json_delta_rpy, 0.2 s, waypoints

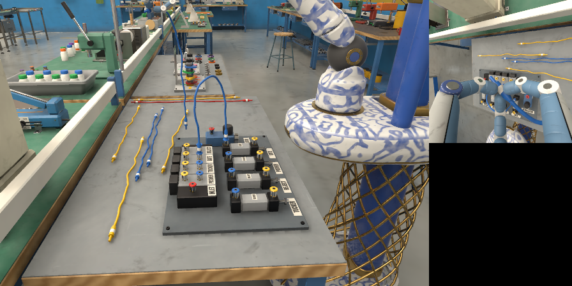R 640 -62 1250, 28 45 -85, -45 -71 -53, 11, tips 0 -13 131, 11 7 132, -12 6 132. Base. Camera 497 931 1309, -4 -89 -45, -100 4 -1

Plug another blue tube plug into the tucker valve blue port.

{"arm": {"position": {"x": -0.1, "y": 0.0, "z": 0.1}, "rotation": {"roll": -0.1, "pitch": 0.0, "yaw": 0.0}, "grip": 0.00, "thumb": {"thumb_x": 0.0, "thumb_y": -0.1, "thumb_z": 0.5}, "index": {"index_x": -6.9, "index_y": -1.1, "index_z": -4.0}, "middle": {"middle_x": 6.2, "middle_y": -0.8, "middle_z": -3.1}}, "base": {"forward": 0.0, "left": -0.1, "turn_left": 0.0}}
